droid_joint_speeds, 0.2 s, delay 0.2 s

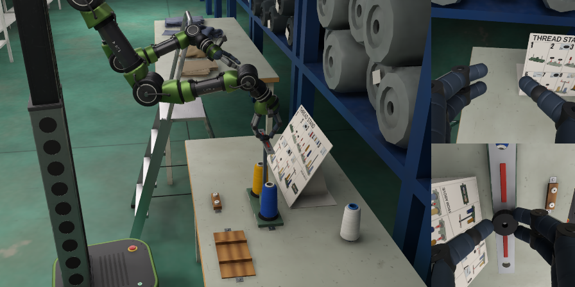R joints 18 22 81 9 -64 167, 644 -393 1054, 0 0 -100, -99 11 0, 21, tips 0 -19 145, 12 19 146, -12 19 146. L joints 0 12 98 54 -73 57, 696 113 1164, 80 -18 -57, -22 -98 0, 36, tips 0 27 146, 12 -26 146, -12 -26 147. Torso joints 830. Base. Camera 44 -1885 1802, 24 87 -44, 96 -27 -2

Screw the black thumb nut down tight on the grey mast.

[0.15, 0.23, -0.36, 0.92, -0.67, -1.75, 0.79, 0.000, 0.000, 0.000, 0.000, 0.000, 0.000, 0.000, 0.000, 0.000, 0.00, 0.00, -0.01, 0.00, 0.00, 0.00, 0.72, 0.000, 0.000, 0.000, 0.000, 0.000, 0.000, 0.000, 0.000, 0.000, 0.000, 0.000, 0.000, 0.00]
